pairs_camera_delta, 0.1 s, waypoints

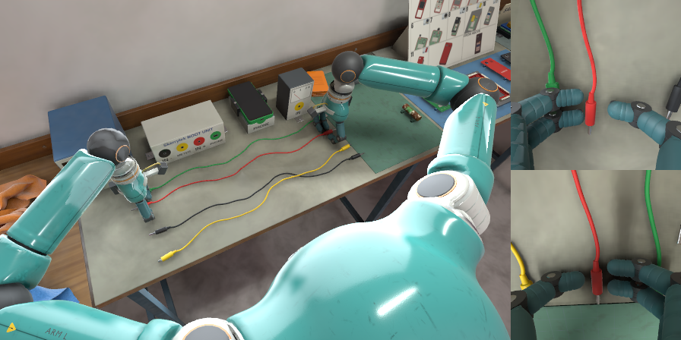R 211 -106 899, -2 58 82, -44 -74 51, 22, tips 0 -20 129, 12 19 130, -12 19 130. L -270 92 754, 1 57 82, 45 73 -51, 23, tips 0 20 129, 12 -20 132, -12 -19 131. Base. Camera 1531, 0 -58 -82

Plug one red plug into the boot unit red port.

R: position x=+0 y=+2 z=+4 rotation rx=+0.0 ry=+0.3 rz=+0.2 grip=+1 thumb thumb_x=+0 thumb_y=+0 thumb_z=+1 index index_x=+0 index_y=+0 index_z=+0 middle middle_x=+0 middle_y=+0 middle_z=+0 | L: position x=+4 y=+7 z=-3 rotation rx=-0.4 ry=-0.2 rz=+0.1 grip=-1 thumb thumb_x=+0 thumb_y=+0 thumb_z=+0 index index_x=+0 index_y=+1 index_z=-1 middle middle_x=+0 middle_y=+0 middle_z=+0 | base forward=+0 left=+0 turn_left=+0.0
